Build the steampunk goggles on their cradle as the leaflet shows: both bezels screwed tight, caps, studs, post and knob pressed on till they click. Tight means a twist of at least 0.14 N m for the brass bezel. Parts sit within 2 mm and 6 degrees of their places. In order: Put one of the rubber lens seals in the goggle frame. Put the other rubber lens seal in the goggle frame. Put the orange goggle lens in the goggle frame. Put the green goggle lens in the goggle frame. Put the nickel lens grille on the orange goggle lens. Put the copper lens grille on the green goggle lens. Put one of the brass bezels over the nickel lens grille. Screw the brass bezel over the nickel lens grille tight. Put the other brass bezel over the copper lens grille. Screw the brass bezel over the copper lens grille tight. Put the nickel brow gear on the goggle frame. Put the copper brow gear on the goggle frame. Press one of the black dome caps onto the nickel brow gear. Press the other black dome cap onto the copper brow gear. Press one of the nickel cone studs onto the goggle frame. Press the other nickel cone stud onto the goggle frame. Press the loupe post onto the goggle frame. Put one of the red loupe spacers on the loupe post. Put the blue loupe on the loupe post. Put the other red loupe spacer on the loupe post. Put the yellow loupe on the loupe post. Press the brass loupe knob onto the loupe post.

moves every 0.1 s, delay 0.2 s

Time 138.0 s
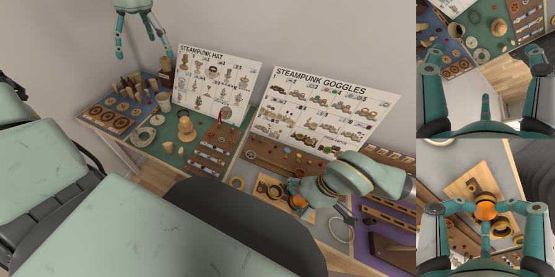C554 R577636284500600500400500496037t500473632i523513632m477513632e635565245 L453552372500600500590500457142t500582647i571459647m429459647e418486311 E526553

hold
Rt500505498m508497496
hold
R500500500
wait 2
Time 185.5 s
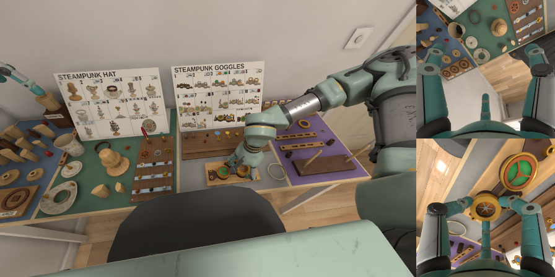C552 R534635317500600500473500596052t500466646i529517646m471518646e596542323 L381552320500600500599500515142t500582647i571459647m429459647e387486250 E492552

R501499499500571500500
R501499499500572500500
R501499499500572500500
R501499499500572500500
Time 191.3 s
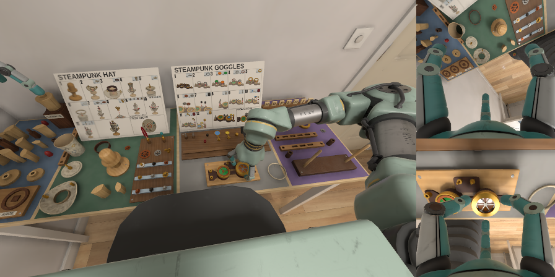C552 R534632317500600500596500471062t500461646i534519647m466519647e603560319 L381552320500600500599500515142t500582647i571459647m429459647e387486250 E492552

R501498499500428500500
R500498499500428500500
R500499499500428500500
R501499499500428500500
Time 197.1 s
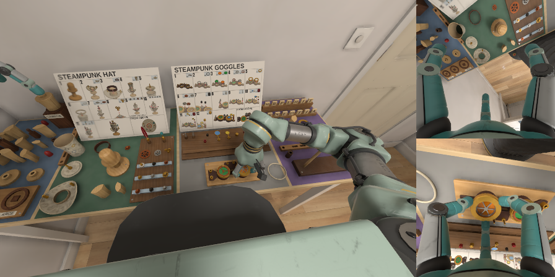C552 R534635317500600500403500526052t500466646i530517646m471517646e603588311 L381552320500600500599500515142t500582647i571459647m429459647e388486249 E492552

Rt500505499i493496499m506496499
R501499499t500499500i501500500m499500500
Rt500498500i502501500m499501500
Rt500497500i503501500m498501500
Rt500497500
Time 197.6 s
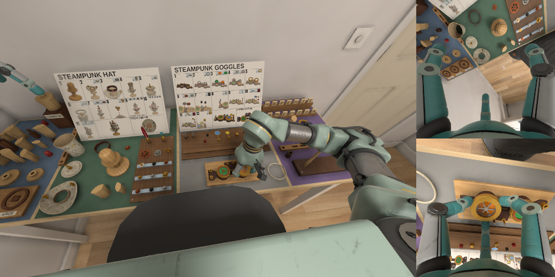C552 R534635317500600500403500526055t500465646i531518647m469518647e603588311 L381552320500600500599500515142t500582647i571459647m429459647e388486250 E492552

R500499499t500498500
hold
R500498499
R500493499
R500488499500496500500
R500488499500477501500
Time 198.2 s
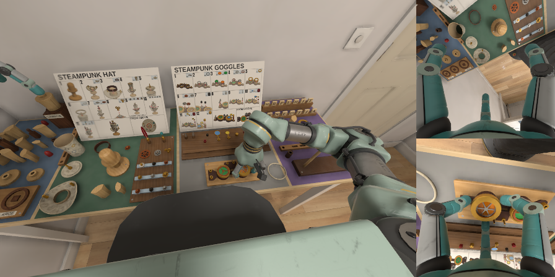C552 R534635317500600500403501526060t500462646i533519647m467519647e603588311 L381552320500600500599500515142t500582647i571459647m429459647e387486250 E492552

R501492499500456500500m499501500
R501496499500439500500t500499500i501501500
R501498499500432500500
R500498500500429500500
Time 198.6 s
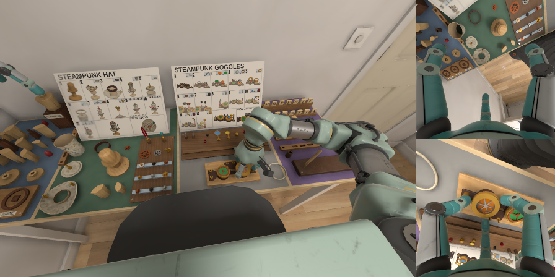C552 R534632317500600500400500497060t500462646i533519647m467519647e603585312 L381552320500600500599500515142t500582647i571459647m429459647e387486250 E492552

R500499499500429500500
R501499499500428500500m499500500
R501499499500428500500
R501499499500428500500
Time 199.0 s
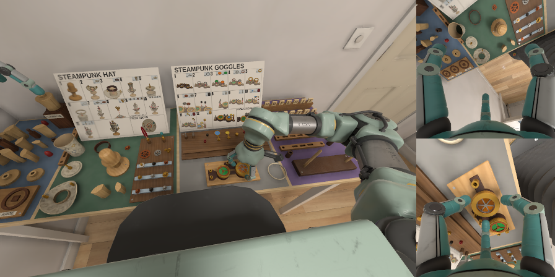C552 R534632317501600500432500427062t500461646i534520647m467519647e604577315 L381552320500600500599500515142t500582647i571459647m429459647e387486250 E492552

R500499499500428500500e500475507
R501499499500429500500
R500498499500429500500
R500498499500428500500
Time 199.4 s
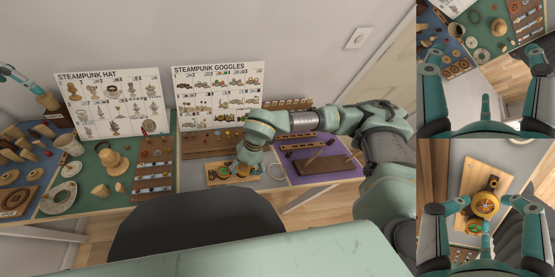C552 R534632317500600500506500400062t500461646i534520647m466519647e604570317 L381552320500600500599500515142t500582647i571459647m429459647e387486250 E492552

R500498499500428500500
R501499499500428500500
R501499499500428500500
R501499499500428500500
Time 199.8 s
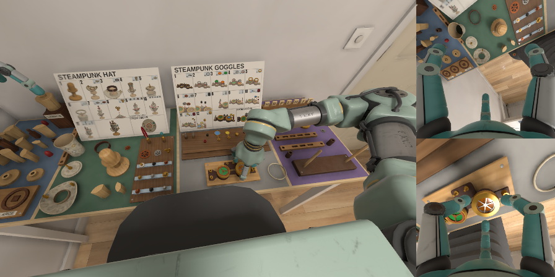C552 R534632317500600501576500436062t500461646i534520647m466519647e603562319 L381552320500600500599500515142t500582647i571459647m429459647e387486250 E492552

R501499499500428500500
R501499499500429500500
R500499499500429500500e492476505
R500499499500428500500
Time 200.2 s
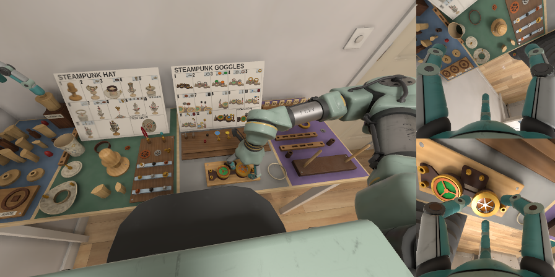C552 R534632317500600501599500511062t500461646i534520647m466519647e602556320 L381552320500600500599500515142t500582647i571459647m429459647e387486250 E492552

R500499500500432500500
R501503499500451500500
R501508499500473500500
R501509499
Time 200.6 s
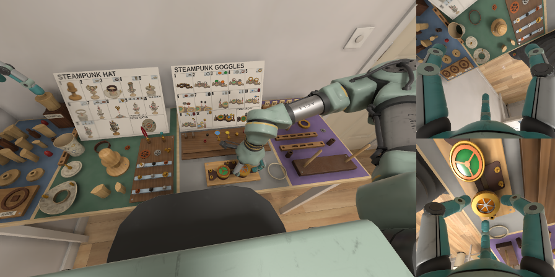C552 R534632317500600500563500578062t500461646i534520647m466519647e600548322 L381552320500600500599500515142t500582647i571459647m429459647e388486250 E492552

R501507499500497500500
hold
hold
hold
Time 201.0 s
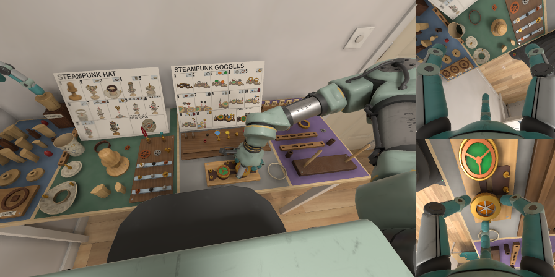C552 R534635317500600500550500587062t500461646i534520647m466519647e599548322 L381552320500600500599500515142t500582647i571459647m429459647e388486250 E492552

Rt500503500i496498500m504498500
Rt500504500i496497500
Ri496497500m504498500
Rt500504500i500499500m504498500
Rt500503500i495497499m504498499
Rt500510497i485492495m514492495
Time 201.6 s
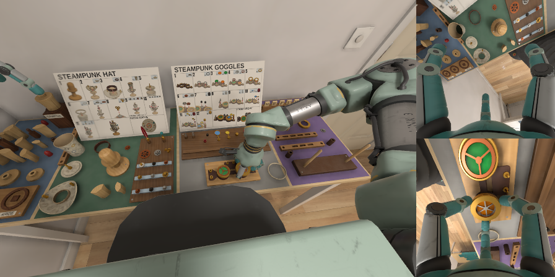C552 R534635317500600500550500587055t500465647i531518647m469517647e599548322 L381552320500600500599500515142t500582647i571459647m429459647e388486250 E492552

R501500499500503500500t500517494i476486490m522487490
R501500499500521500500t500519493i474485488m525486489
R501499499500542500500i475486489
R501499499500558500500m524487490
R501499499500565500500
R500499499500567500500
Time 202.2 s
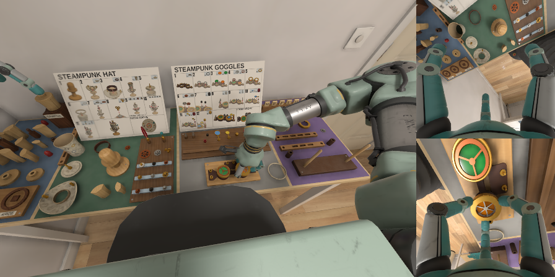C552 R534635317500600500565500576052t500466646i530517646m471516646e600550322 L381552320500600500599500515142t500582647i571459647m429459647e388486250 E492552

R501499499500568500500
R501499499500568500500
R501499499500568500500
R501499499500568500500
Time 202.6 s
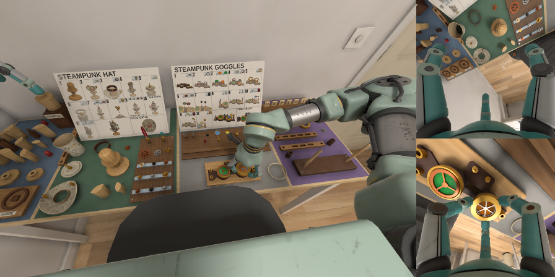C552 R534635317500600500599500513052t500466646i530517646m471517646e602557321 L381552320500600500599500515142t500582647i571459647m429459647e388486250 E492552

R501499499500568500500e501517496
R501499499500568500500i474488489
R501499499500568500500
R501499499500568500500
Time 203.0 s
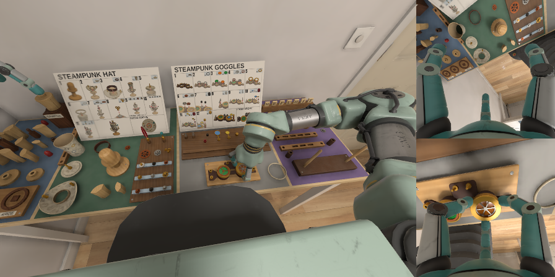C552 R534635317500600500580500440052t500466646i530516646m471516646e604564319 L381552320500600500599500515142t500582647i571459647m429459647e388486250 E492552

R501499499500568500500
R501499499500568500500
R501499498500568500500
R501499498500568500500
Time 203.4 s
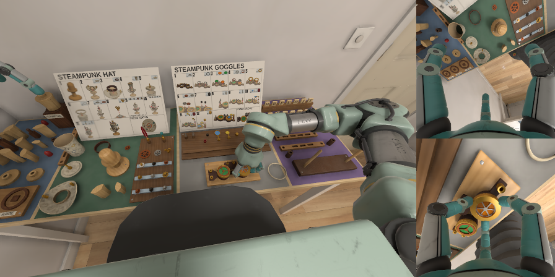C552 R534635317500600500517500401052t500466646i530517646m470516646e604570317 L381552320500600500599500515142t500582647i571459647m429459647e388486249 E492552

R501499498500564500500
R501499499500547500500
Ri472492490m521482490
R500499499500511500500i472497490m519477490
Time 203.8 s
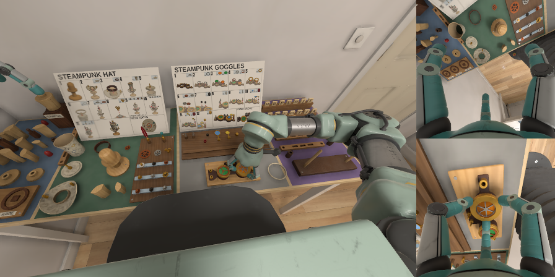C552 R534635317500600500445500417052t500466646i532514646m472520646e605577315 L381552320500600500599500515142t500582647i571459647m429459647e388486249 E492552

Ri471499491m517474490
Ri471500491m516473490
Ri471500490m516472489
Rt500510497i487496496m510486496
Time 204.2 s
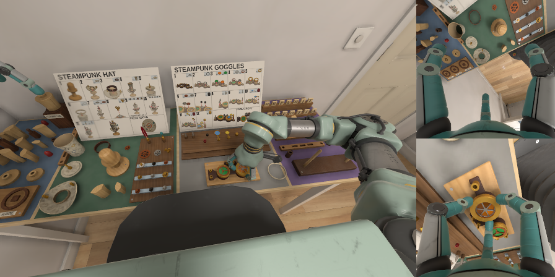C552 R534636317500600500428500431052t500466646i531512646m475524646e604579314 L381552320500600500599500515142t500582647i571459647m429459647e387486250 E492552

Rt500501500i501498500m501501500
Rt500499500i502499500m499501500
R501499500t500498500i502500500m497501500
Rt500497500i502501500m497501500
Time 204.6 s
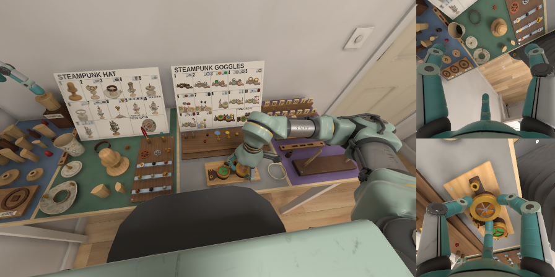C552 R534635317500600500428500431054t500465646i532513646m474525646e604579314 L381552320500600500599500515142t500582647i571459647m429459647e388486250 E492552

hold
Rt500499500
Ri501502500m498499500
R500495499t500499500i500504500m496497500
R500488499i500505500m496495500
R500476499m496496500
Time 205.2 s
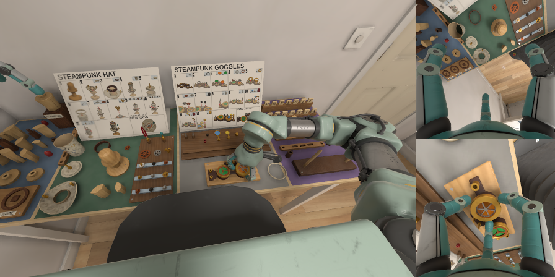C552 R534635317500600500427500432060t500462646i534514646m471526646e604579314 L381552320500600500599500515142t500582647i571459647m429459647e388486250 E492552

R501464499m498497501
R500452499
R501442499i500501501
R500436499
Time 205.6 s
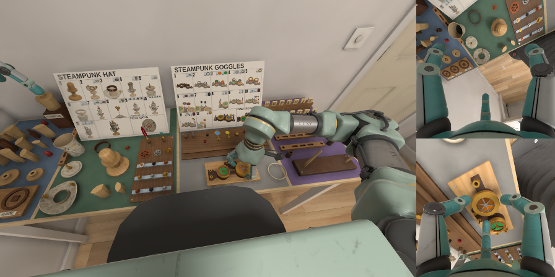C552 R534630317500600500427500432062t500461646i534519646m467521646e604576315 L381552320500600500599500515142t500582647i571459647m429459647e387486250 E492552

R500433499
R500435498
R501439498
R501448498m499500500
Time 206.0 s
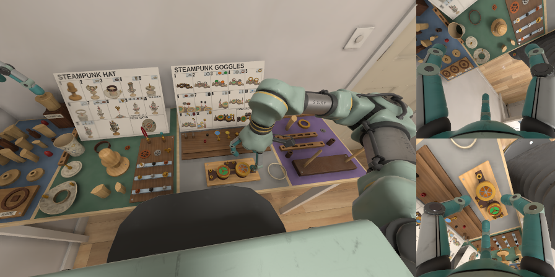C552 R534610317500600500427500432063t500461646i535520647m466520647e603564319 L381552320500600500599500515142t500582647i571459647m429459647e387486250 E492552

R501460499
R500473499
hold
hold
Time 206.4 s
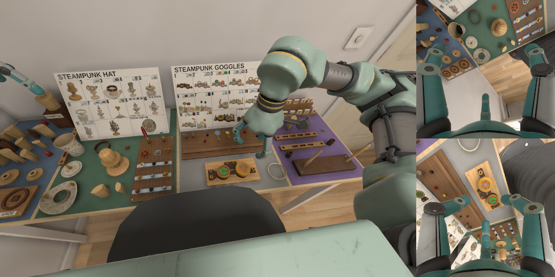C552 R534593317500600500427500432063t500461646i534520647m466520647e602552321 L381552320500600500599500515142t500582647i571459647m429459647e388486250 E492552

hold
hold
B500499500
B500493500
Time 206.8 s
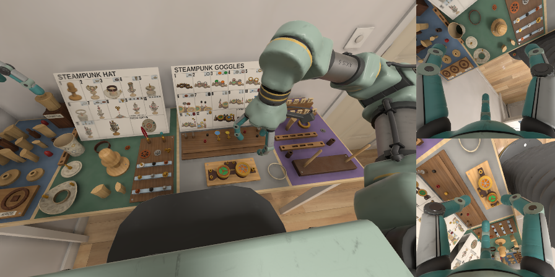C552 R534589317500600500427500432063t500461646i534520647m466520647e601550321 L381552320500600500599500515142t500582647i571459647m429459647e388486250 E492552

B500480500
R504499499 B500466501
B499454501
B499445500
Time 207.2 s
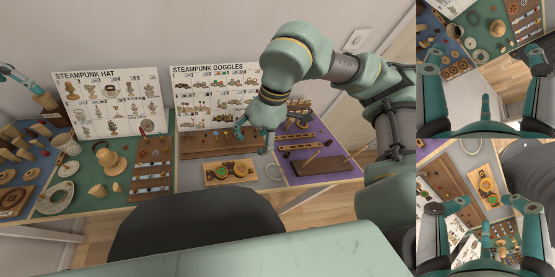C552 R535589318501600500427501432063t500461646i534520647m466520647e603550321 L382553320501600500599499515142t500582647i571459647m429459647e389486250 E492552

B499440500
B499439500
B499443501
B500450501
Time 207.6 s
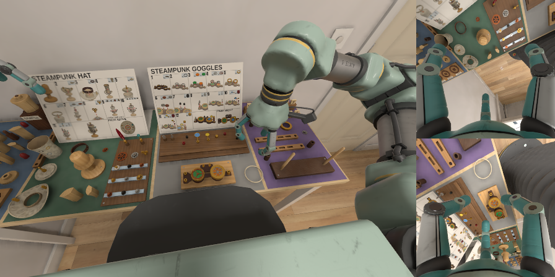C552 R535589317500600500427500432063t500461646i534520647m466520647e598550320 L382551320500600500599500515142t500582647i571459647m429459647e384486249 E492552

B500460500
B500472500
B500487500
hold
